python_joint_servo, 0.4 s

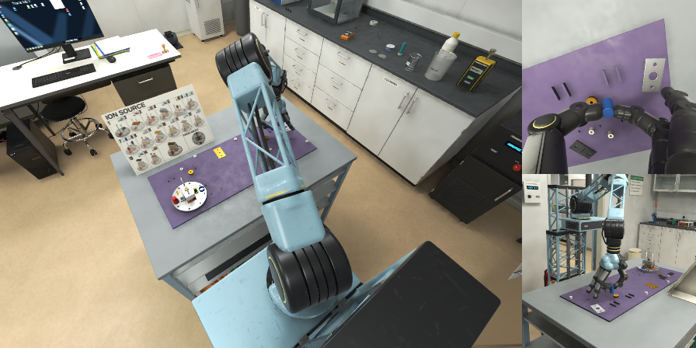R joints 16 63 -31 74 36 52 57, 737 -454 70, 0 0 -100, -38 -93 0, 12, tips 0 -20 157, 30 95 176, 0 15 160, -30 102 174. Torso joints 630. Base. Camera 0 159 914, 49 -36 -80, -59 -81 0
arm.servo_j([0.283, 1.102, -0.545, 1.299, 0.628, 0.910, 0.990])
arm.gripper.move(0.012)
arm.move_thumb(0.000, -0.020, 0.157)
arm.move_index(0.030, 0.095, 0.176)
arm.move_middle(0.000, 0.015, 0.160)
arm.move_ring(-0.030, 0.102, 0.174)
torso.move(0.630)
base.move(0.000, 0.000, 0.000)

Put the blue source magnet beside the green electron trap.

arm.servo_j([0.135, 0.999, -0.564, 1.533, 0.662, 0.813, 1.130])
arm.gripper.move(0.000)
arm.move_thumb(0.000, -0.012, 0.153)
arm.move_middle(0.000, 0.001, 0.153)
arm.move_ring(-0.030, 0.108, 0.170)
